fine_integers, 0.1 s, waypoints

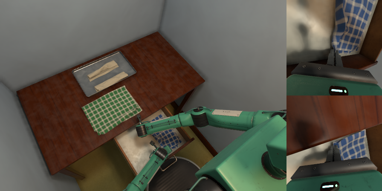R 531 40 714, 22 -43 -88, -11 -90 42, 2. L 310 32 718, 6 -45 -89, -4 -89 44, 4. Base. Camera 237 409 1996, 36 -34 -87, -56 -82 9
53060,4010,71443,26797,-787,3294,219,30959,3180,71817,26779,-331,948,350,0,0,0

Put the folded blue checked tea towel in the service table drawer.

53149,4410,71130,26701,-766,3276,0,30939,3563,71444,26883,-306,918,21,19,30,-2
